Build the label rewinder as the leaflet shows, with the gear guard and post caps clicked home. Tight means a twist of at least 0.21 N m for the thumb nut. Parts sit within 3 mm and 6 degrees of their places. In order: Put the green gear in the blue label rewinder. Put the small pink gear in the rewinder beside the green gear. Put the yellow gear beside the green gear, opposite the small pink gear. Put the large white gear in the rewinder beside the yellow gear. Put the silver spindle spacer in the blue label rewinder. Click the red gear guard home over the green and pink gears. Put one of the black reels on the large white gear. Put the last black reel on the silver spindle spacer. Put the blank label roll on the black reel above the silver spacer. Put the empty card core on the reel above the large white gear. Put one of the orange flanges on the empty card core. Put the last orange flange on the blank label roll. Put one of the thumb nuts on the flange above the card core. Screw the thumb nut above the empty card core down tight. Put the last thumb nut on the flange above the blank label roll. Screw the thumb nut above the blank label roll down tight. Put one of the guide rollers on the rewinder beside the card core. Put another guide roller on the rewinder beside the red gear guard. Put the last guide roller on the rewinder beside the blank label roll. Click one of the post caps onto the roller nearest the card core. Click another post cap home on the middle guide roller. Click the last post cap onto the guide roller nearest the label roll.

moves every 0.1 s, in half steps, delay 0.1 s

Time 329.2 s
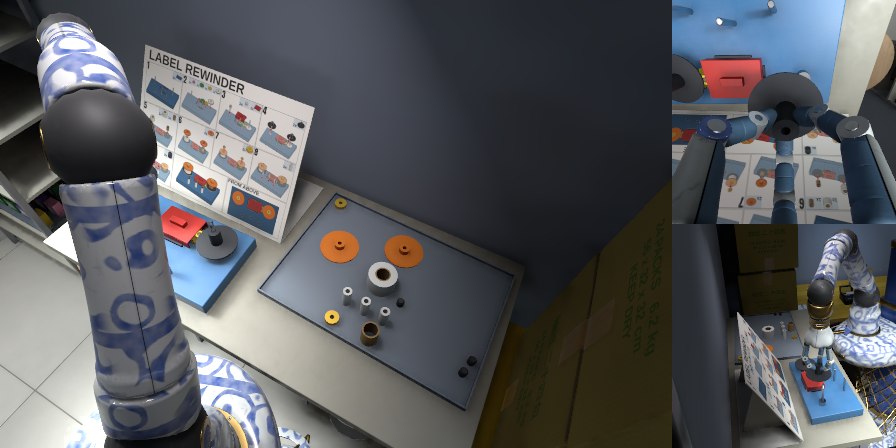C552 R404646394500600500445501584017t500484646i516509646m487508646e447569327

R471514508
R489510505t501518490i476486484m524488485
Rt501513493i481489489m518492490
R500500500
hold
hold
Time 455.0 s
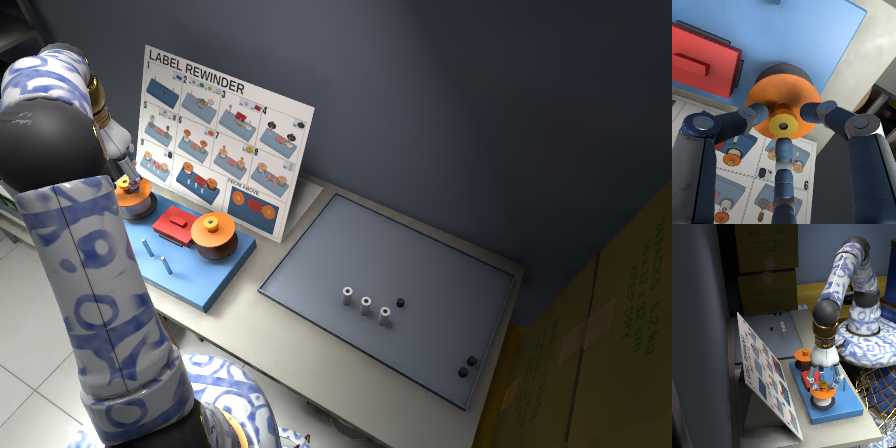C552 R399658395500600500408500539035t500475646i522513647m478513647e436571326

R502500499500392500500
R502500499500392500500
R500500500500392500500
R500498500499390498500
R500500500499390498500
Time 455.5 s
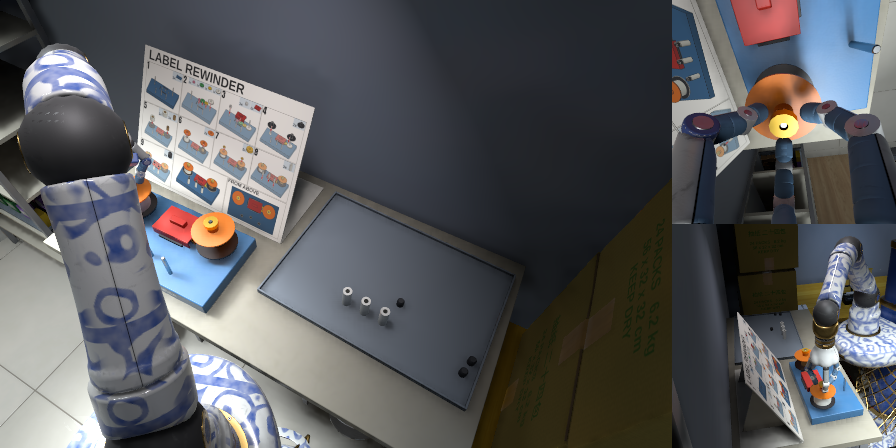C552 R400658395500600500417500444035t500475646i522513647m478513647e441572329

R500500500500390500500
R502500499500392500500
R502500499500392500500e514502507
R500500500500396500500t500503500i498499500m503498499
R500500500500420500500t500505500i496497500m505497499
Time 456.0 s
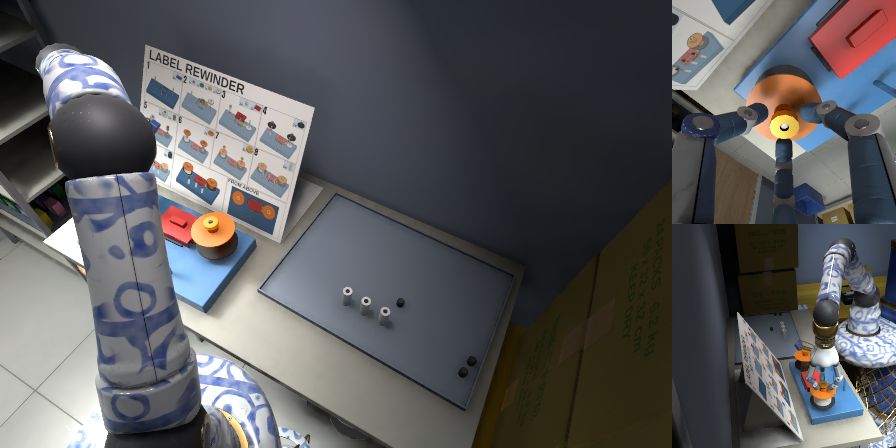C552 R400658395500600500501500400035t500475646i522513647m478513647e446573331

R500500500500450500500m505497500
R500500500500476500500t500505500i496497500m504498500
R500500500500492500500t500505500i495498500m504498500
Rt500505500i499500500m502499500
Rt500502499i496498498m504498498
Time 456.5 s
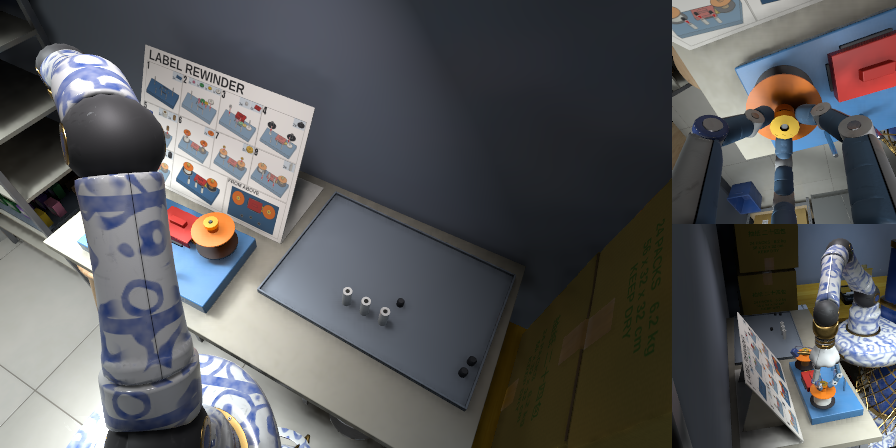C552 R400658395500600500525500403024t500481647i518511647m482510647e447574332

R500500500500504500500t500506497i490494495m510494495
R500500500500516500500t500511494i484490491m516491491
R500500500500534500500t500512494i483490491m517490491
R500500500500566500500
R500500500501594502500
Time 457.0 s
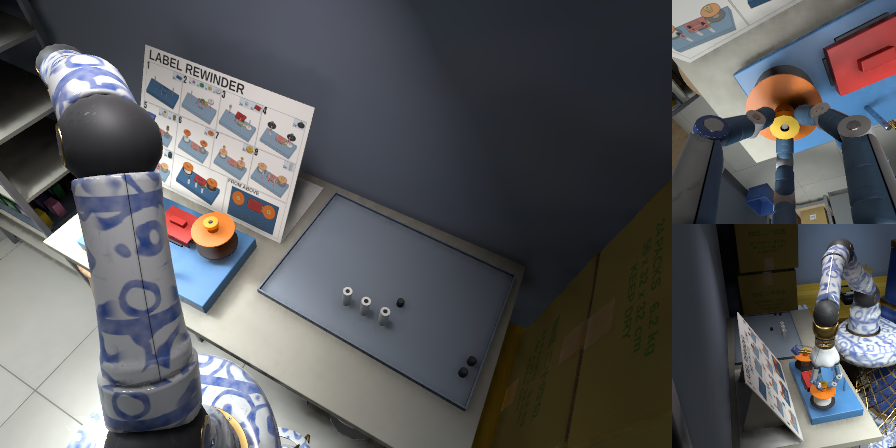C552 R400658395500600500499500400021t500482646i517509646m484510646e446573331

R500498500501606502500m515490491
R500498500500608500500
R500498500500608500500
R500498500500610500500i483492491m514489492
R500498500500610500500
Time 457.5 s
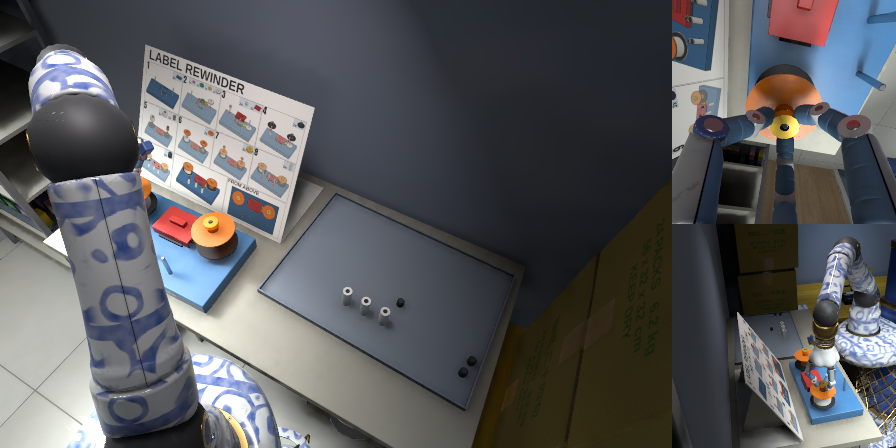C552 R400658395500600500416500446021t500482646i518509646m485510646e441572328

R500498500500608500500
R500498500501608502500
R500498500501608502500
R498498501500610500500
R498498501500610500500
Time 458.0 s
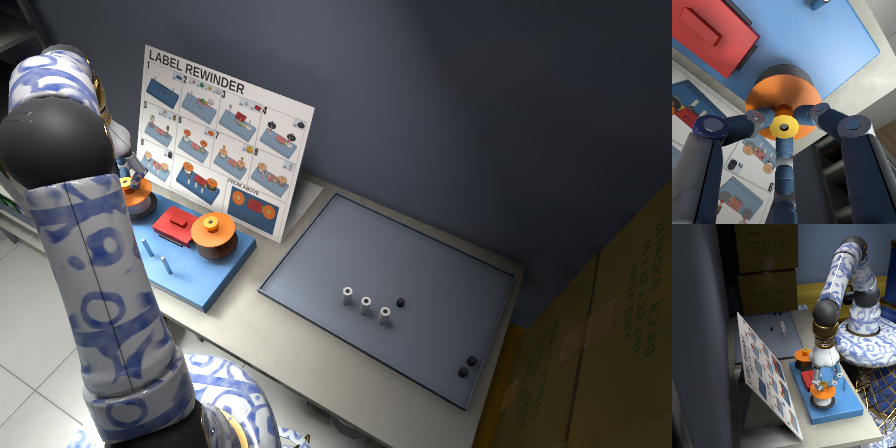C552 R400658395500600500409500542021t500482646i517509646m484509646e436571326

R498496501500608500500
R499496498500608500500
R499498498501610502500
R499496498503610501500
R498496501500608500500t500513494i485492493m514490492
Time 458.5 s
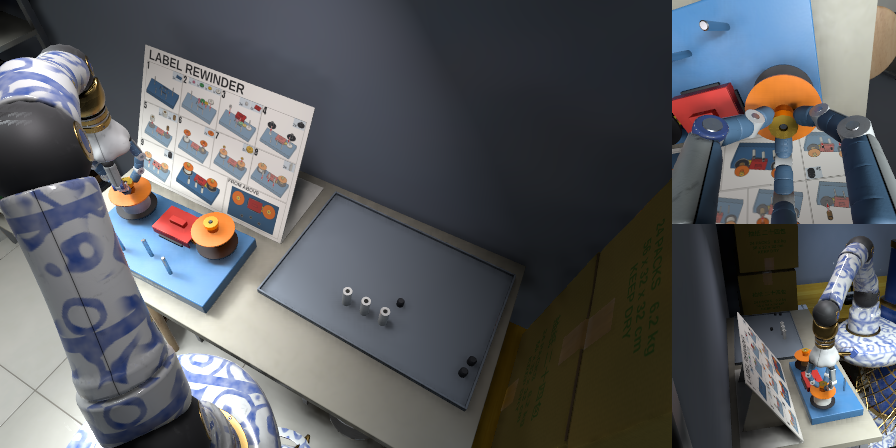C552 R400658395500600500486500599021t500481646i516509646m484509646e431571323

R498496501500608500500
R497496499501610502500
R499496498501608502500e475502487
R499496498500608500500
R497496499500610500500
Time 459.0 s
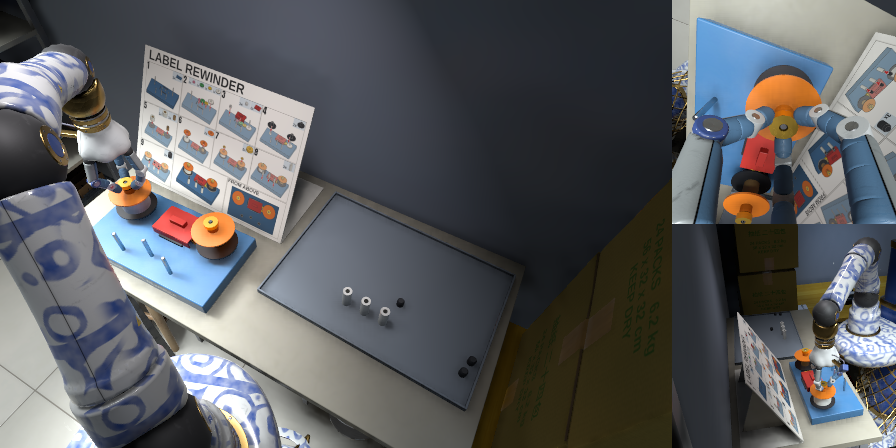C552 R400658395500600500576500566021t500482646i516510647m483509647e425572321

R497496499503610501500
R497496499503608501500i486490492m516489491
R497496499500608500500
R497496499498608501500
R497496499501608502500
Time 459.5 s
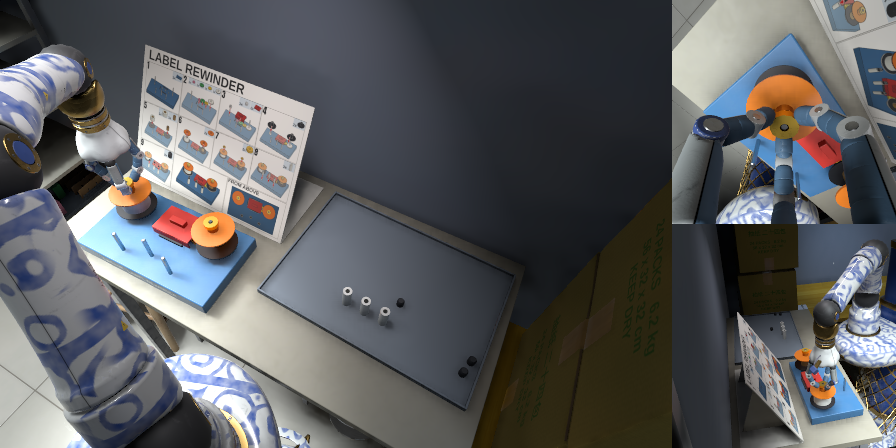C552 R400658395500600500596500472022t500482646i517510647m483510647e419573319

R497496499501604502500t500509496i488492494m512491494
R497496499500580500500t500503499i496497498m504497498
R498496501500550500500t500499500i499500500m499500500
R497498499500510500500t500499500i500501500m498500500
R499498498500474500500t500498500i500501500m497500500
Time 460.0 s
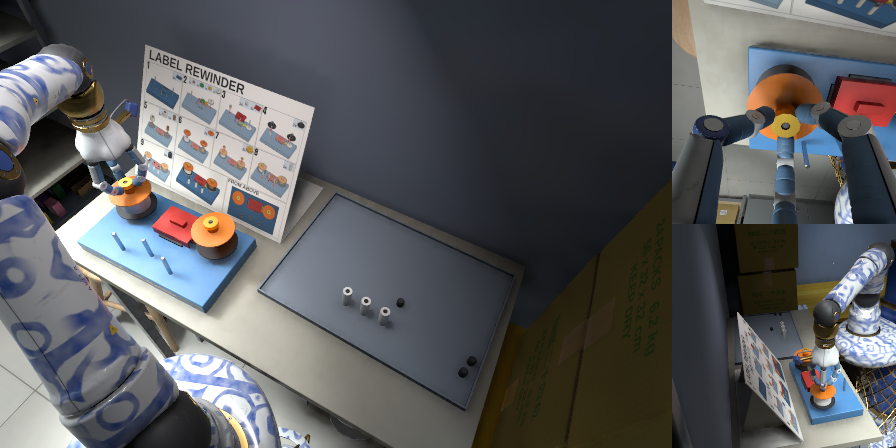C552 R400658395500600500565500424025t500481646i520511648m483511647e416574318

R500500500500436500500t500497500i500501499m497500500
R500500500500406500500t500495500i503502499m496502500
R501500502499392498500i503501498
R502500499499390498500t500497500i502501499
R502500499500392500500t500498500
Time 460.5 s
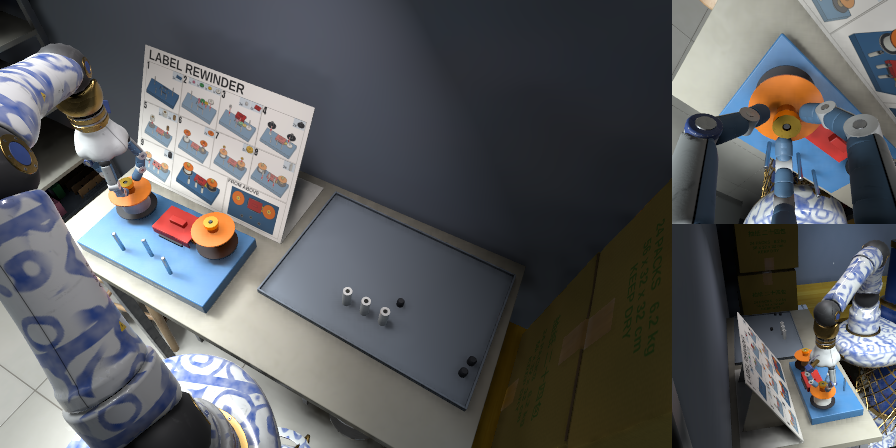C552 R399658395500600500600500494034t500476646i522513646m479512647e421573320

R502500499500392500500
R503500501500392500500
R501500502500390500500
R500498500500390500500
R500498500500392500500
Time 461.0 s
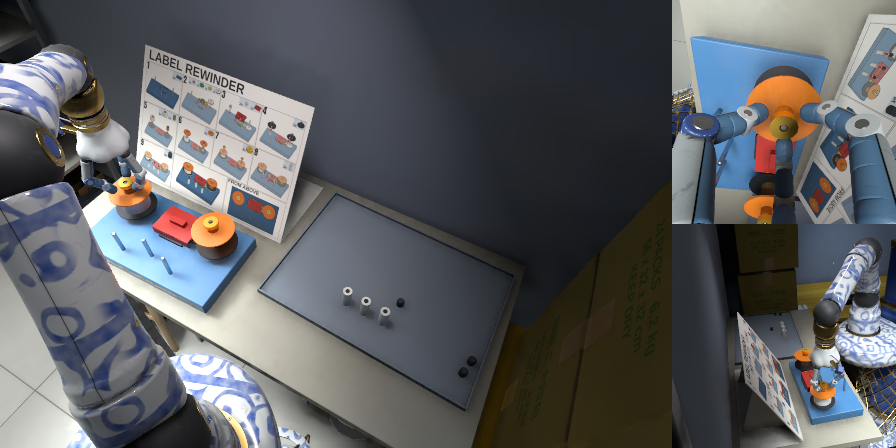C552 R400658395500600500559500581035t500475646i522513646m478513647e427571322

R502500499499392498500e513498505
R502500499499392498500
R500500500499392498500
R500500500500392500500
R500500500500390500500
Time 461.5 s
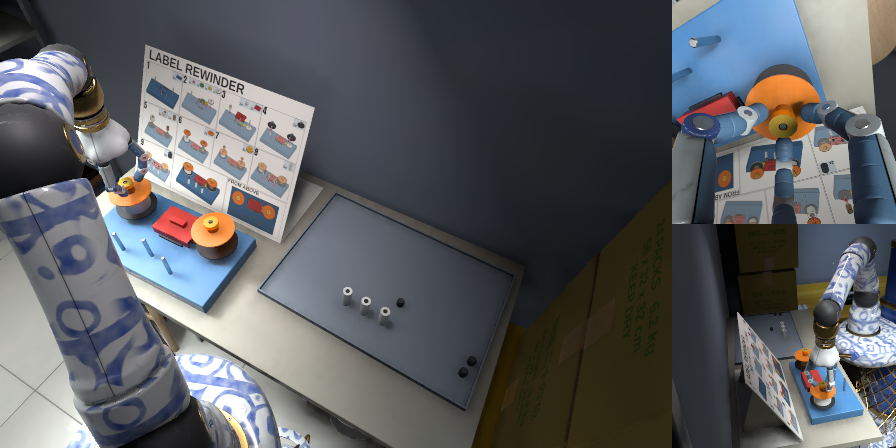C552 R400658395500600501464500593035t500475646i522513646m478513647e431571324

R500500500499390498500
R500500500499392498500
R500500500497392499500
R502500499498392501500
R502500499500392500500
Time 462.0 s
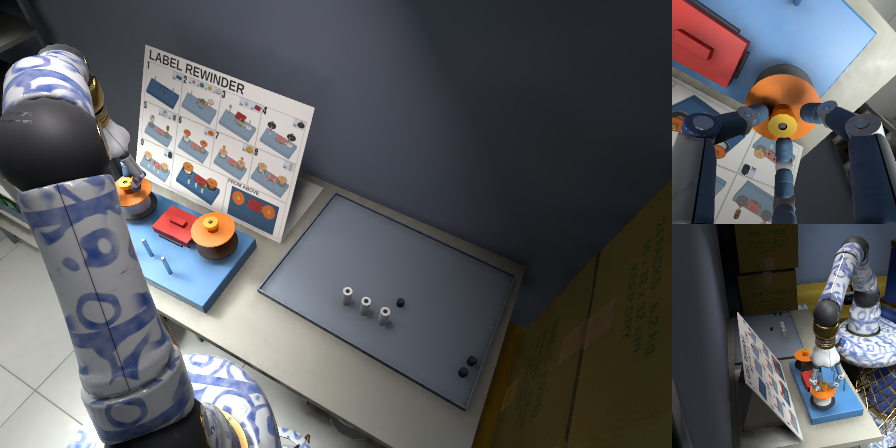C552 R400658395500600500402500520035t500475646i522513646m478513647e437571326

R502500499500390500500
R500500500499390498500
R501500502500392500500
R500500500500392500500
R500500500500392500500
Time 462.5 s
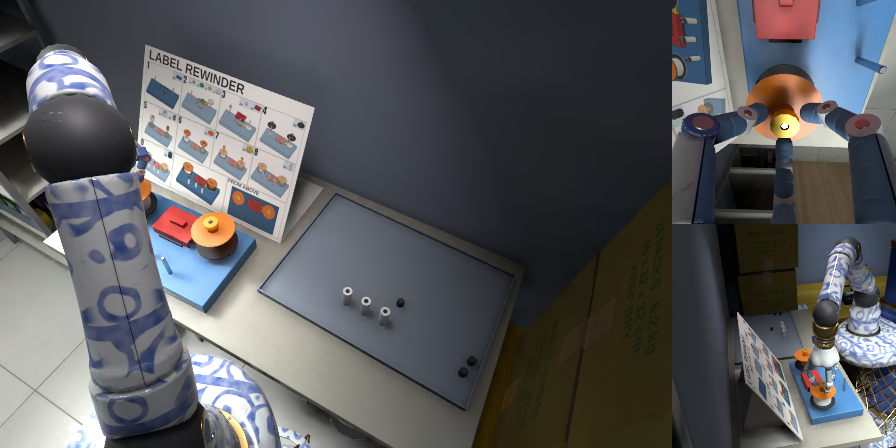C552 R400658395500600500430500429035t500475646i522513646m478513647e442572329

R500500500500392500500
R500500500500390500500
R502500499499396498500t500503500i498499500m503498499
R500500500500420500500t500505500i497498500m505497499
R500500500500450500500i497498500m505497500
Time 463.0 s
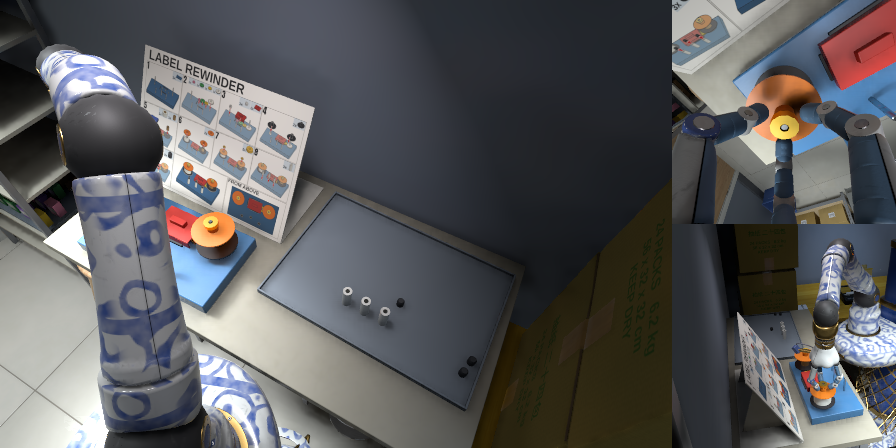C552 R400658395500600500514500401031t500477646i521512646m480511646e447574332

R502498499500476500500t500505500i496498500m504498500
R500498500500492500500t500505500i496498500m501499500
R500500500t500502500i496498500m500501500
Rt500499500i499499501
Rt500505498i495496498m508496497
Rt500510496i490494495m513492494
R500500500500508500500i489494494m513492494
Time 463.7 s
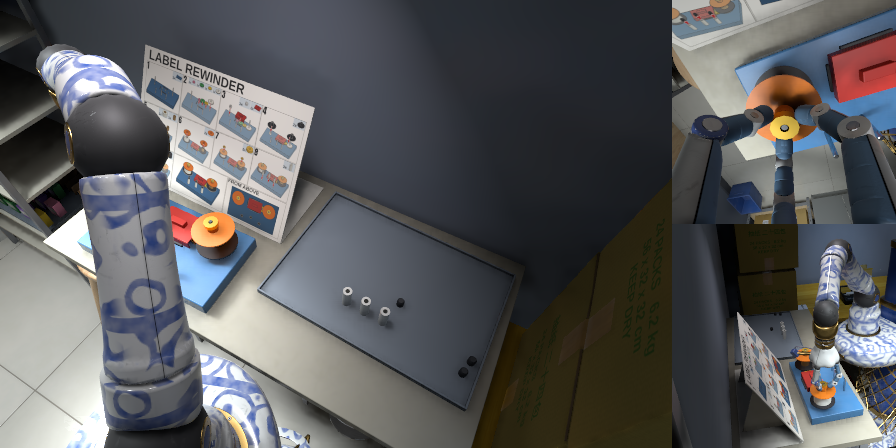C552 R400658395500600500525500403023t500481647i517510647m483510647e448574333

R500500500500524500500
R499500498500550500500t500509496
R499500498500580500500m511492494
R500500500500602500500t500510496i488496494m512491494
R500498500500608500500t500511495i486495493m513490493
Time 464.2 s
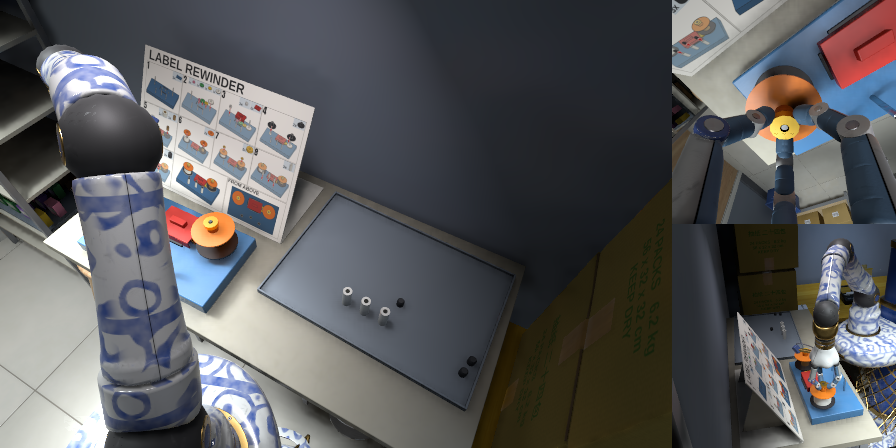C552 R400658395500600500480500402021t500482647i517508646m484510646e445573331

R500498500501608502500t500512494i484494492m514489492
R499498498501608502500t500513494m515488491e473492483
R497498499500610500500i483494491
R497498499500610500500
R498498501500610500500
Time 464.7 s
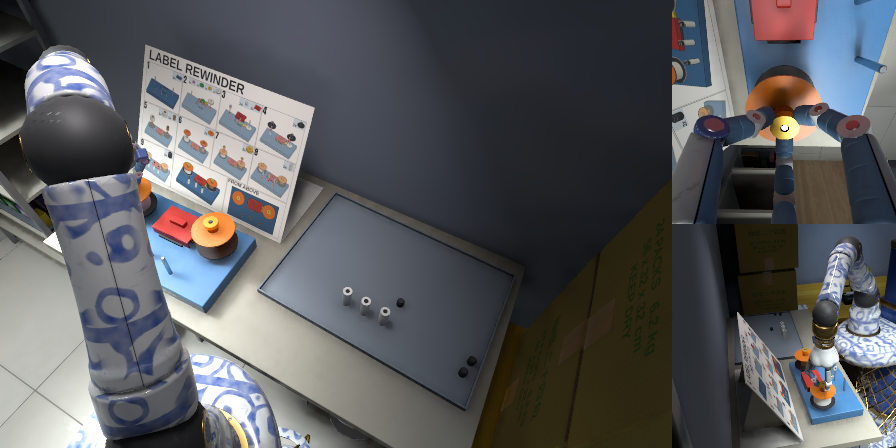C552 R400658395500600500407500464021t500482646i517509646m484510646e439572327

R498498501500608500500
R498498501500608500500
R498496501501608502500
R498496501501610502500
R498496501500610500500i484495492m515489491
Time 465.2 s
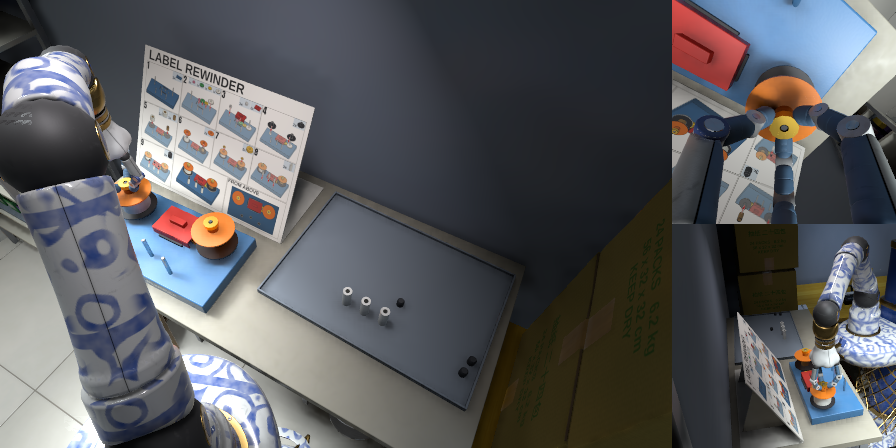C552 R400658394500600500419500559021t500482647i516509646m484509646e434571325

R498496501500608500500
R499496503500608500500
R499496503503608501500
R499496503503608501500
R498496501501608502500
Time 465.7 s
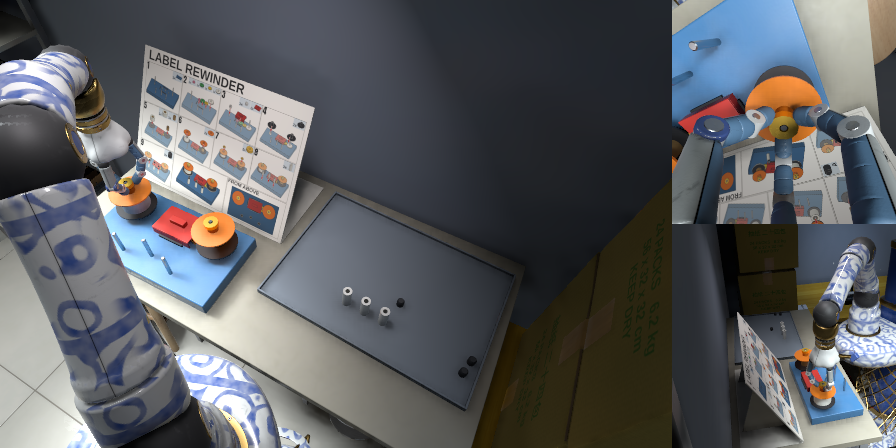C552 R400659394500600500506500600021t500482647i516509646m483509647e429571322

R498496501500610500500
R500496500500610500500
R500496500503608501500
R500496500503608501500
R500496500500608500500
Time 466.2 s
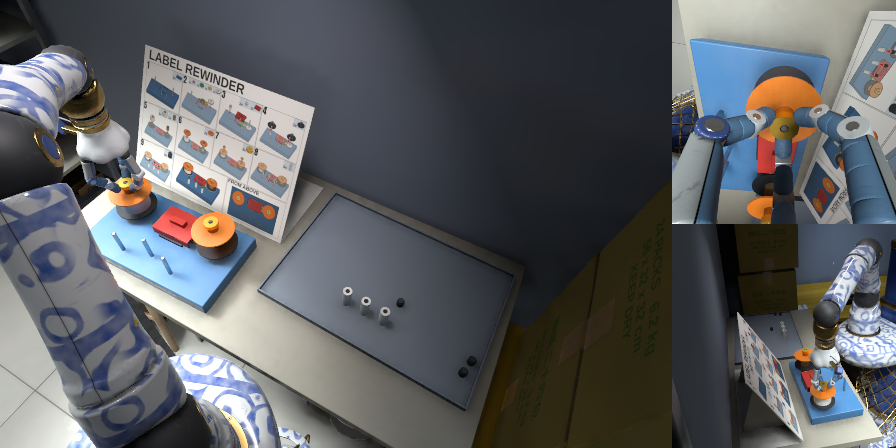C552 R400659395500600500587500549021t500483646i515510646m483509647e424572320

R500496500500610500500
R499496498500610500500e473506488
R499494498501610502500
R499494498501608502500
R499496498500592500500t500506497i492497496m508493496
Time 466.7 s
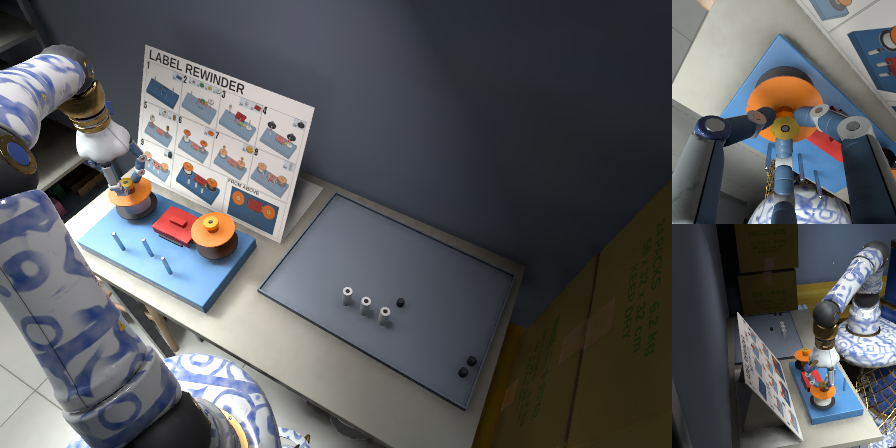C552 R400659395499600500588501453021t500483646i516510646m483510647e418574318

R498496496500564500500t500499500i499500500m500499500
Ri500501500m499500500
R499496498500492500500t500498500i500501500m498500500
R499498498499454498500t500498500i500501499m497501500
R500500500499420498500t500497500i500501499
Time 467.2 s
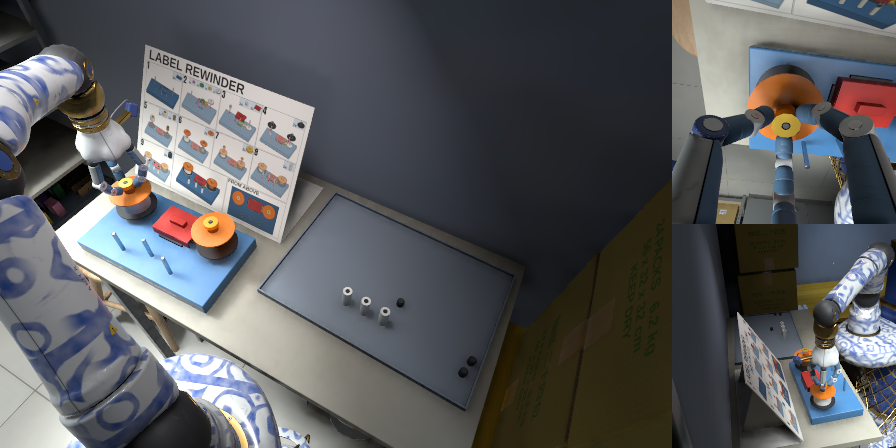C552 R400658395499600500570500428026t500480647i519511647m482510647e417574318

R500500500500398500500t500495500i504502499m496502500
R502500499500390500500i504502500
R502500499500392500500t500497500
R500500500500392500500i501500501
R500500500500390500500
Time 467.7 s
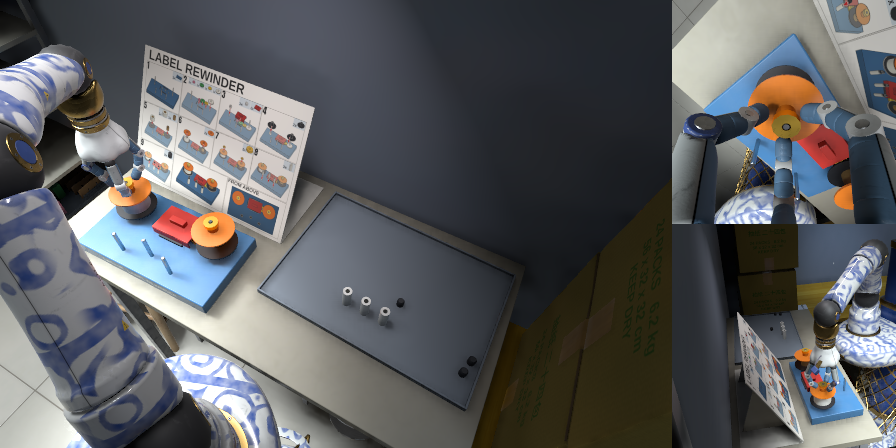C552 R399658395500600500599500513035t500475647i523514646m478512647e423572320

R502500499500390500500i499499500
R502500499500392500500
R501498502499392498500
R501498502499392498500
R500500500500390500500
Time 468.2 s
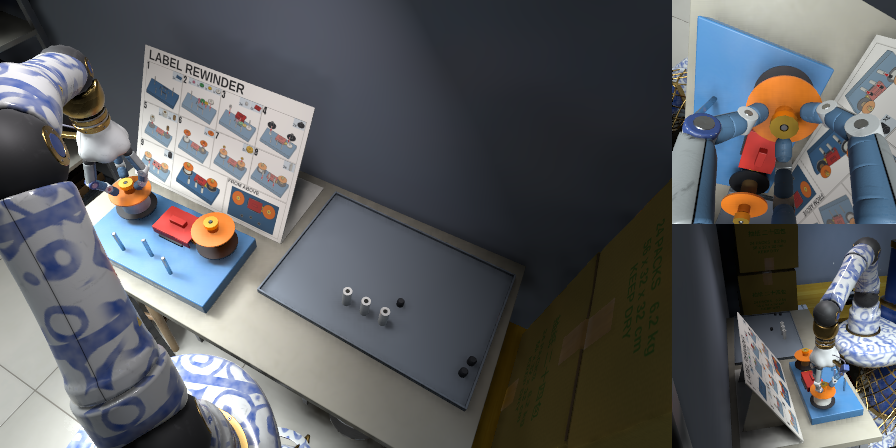C552 R400658395500600500542500591035t500475647i522513647m478512647e428571323

R502500499500390500500
R502500499500392500500
R500500500499392498500e512500508
R500500500499392498500
R500500500500390500500
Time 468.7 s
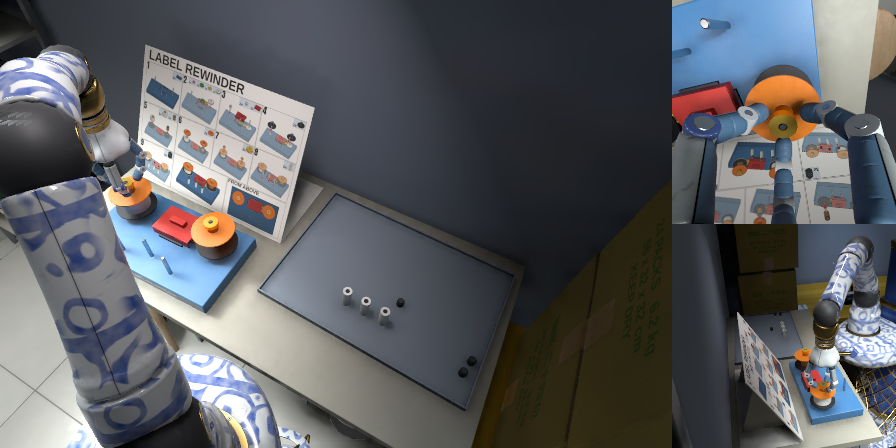C552 R400658395500600500446500584035t500475647i522513647m478512647e433571324

R502500499500392500500
R500500500499392498500
R500500500499392498500
R500500500498390501500
R502500499498390501500
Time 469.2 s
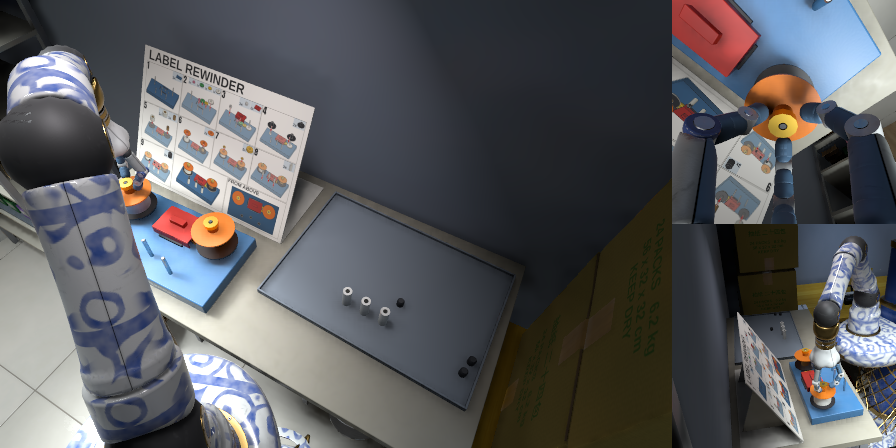C552 R400658395500600500400500501035t500475647i522513647m478512647e439571327

R500500500500392500500
R500500500502392499500
R500500500500392500500
R500500500499392498500
R501500502499390498500
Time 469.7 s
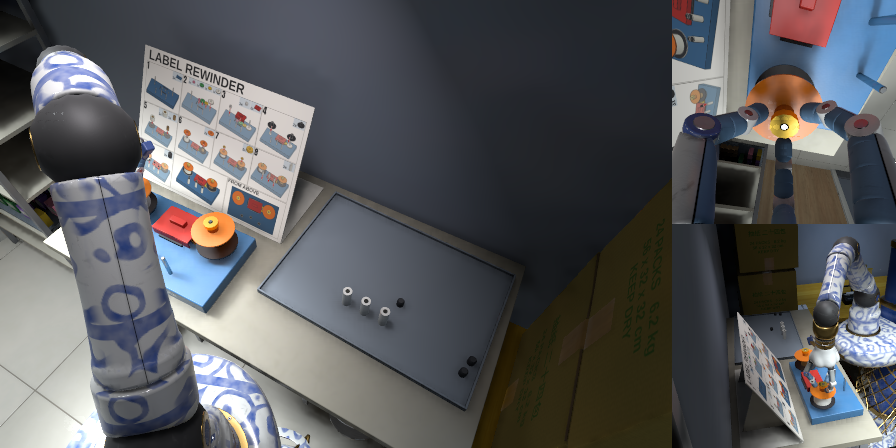C552 R400658395500600500446500416035t500475647i522513647m478512647e444573330

R502500499500392500500
R502500499500408500500t500505500i496497500m505498500
R500500500500434500500
R500500500500462500500t500505500i496497500m505497500
Rt500505500i495498500m505497500
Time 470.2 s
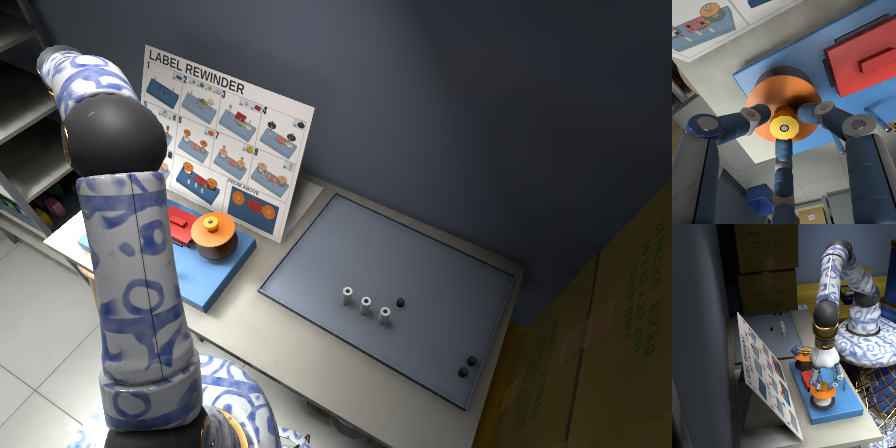C552 R400658395500600500522500402027t500479647i519511647m481511647e448574333

Rt500505500i495498500m501500500
R500498500500500500500t500501500i498499500
Rt500505497i494496497m508496496
Rt500509495i489493494m514492493
R500500500500508500500t500510495i488493493m515492493
R500500500500524500500m513493494
